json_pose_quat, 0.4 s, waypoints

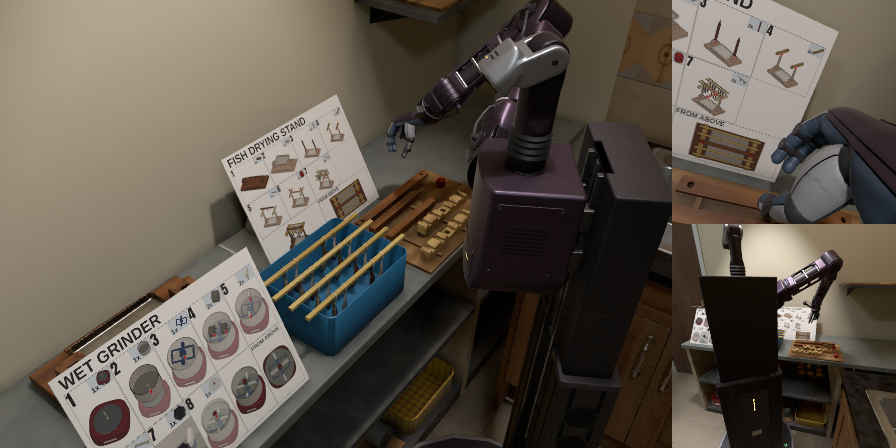R 257 -496 207, 17 23 -96, 68 -73 -6, 27, tips 12 20 104, 20 59 105, 5 60 106, -9 34 55, -18 33 50. Base. Camera 250 982 1079, 9 -80 -60, -99 -11 1
{"arm": {"position": [0.257, -0.496, 0.207], "rotation": [0.079, -0.922, -0.359, -0.123], "gripper": 0.027, "thumb": [0.012, 0.020, 0.104], "index": [0.020, 0.059, 0.105], "middle": [0.005, 0.060, 0.106], "ring": [-0.009, 0.034, 0.055], "little": [-0.018, 0.033, 0.050]}, "base": [0.000, 0.000, 0.000]}

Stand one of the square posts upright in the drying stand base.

{"arm": {"position": [0.256, -0.495, 0.208], "rotation": [0.079, -0.922, -0.359, -0.122], "thumb": [0.013, 0.020, 0.104], "middle": [0.005, 0.059, 0.106], "ring": [-0.009, 0.033, 0.055], "little": [-0.017, 0.033, 0.049]}, "base": [-0.032, -0.031, -0.126]}
